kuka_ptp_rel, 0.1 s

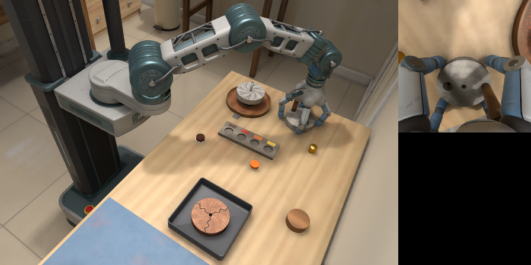R joints 4 -46 59 59 -1 62 -62, 607 331 22, 0 0 -100, -25 97 0, 110, tips 0 -63 157, 66 0 158, 0 65 158, -65 0 158. Torso joints 572. Base. Camera 671 -549 791, -32 60 -74, 86 51 5

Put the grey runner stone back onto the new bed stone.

GRIP(100.5)
SET_index({index_x -1.0, index_y 0.0, index_z 0.0})
SET_middle({middle_x 0.0, middle_y -1.3, middle_z 0.0})
SET_ring({ring_x 1.3, ring_y 0.0, ring_z 0.0})
